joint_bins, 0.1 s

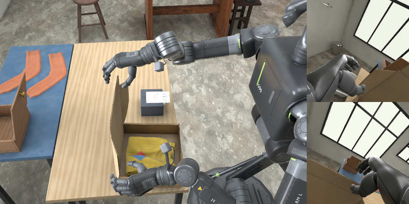R joints 71 13 -45 99 16 -97 53, 590 -51 412, 41 7 -91, 91 -11 40, 44, tips 15 17 124, 21 76 125, 4 77 125, -13 77 121, -28 79 109. L joints 30 42 -32 112 13 -53 113, 580 199 246, 60 -65 -46, -73 -68 0, 56, tips 15 -11 124, 21 -83 125, 4 -82 125, -13 -83 122, -28 -85 109. Torso joints 361. Base. Camera 509 689 1088, -4 -69 -73, -100 7 0

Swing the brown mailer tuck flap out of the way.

131 125 126 121 130 130 124 118 128 128 128 128 128 128 128 128 128 128 128 128 128 128 128 128 128 128 128 128 128 128 151 128 128 128 128 128 128 128 128 128 128 128 128 128 128 128 128 128 128 128
